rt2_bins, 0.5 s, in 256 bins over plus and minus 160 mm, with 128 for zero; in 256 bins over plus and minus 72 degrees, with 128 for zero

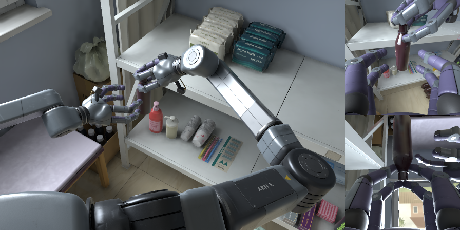R 705 -326 629, 56 57 -60, -71 71 0, 28, tips 22 -22 176, 22 25 175, -22 7 170, -22 -7 170. L 663 -267 567, 48 -83 -26, -87 -50 0, 76, tips 22 48 176, 22 -47 176, -22 -47 176, -22 47 176. Camera -98 -192 1299, 65 -21 -73, -25 -97 5

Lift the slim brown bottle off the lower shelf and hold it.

0 128 128 137 128 128 128 233 128 128 128 128 128 128 128 128 128 128 128 128 128 128 137 128 128 128 127 128 128 128 128 128 128 128 128 128 128 128 128
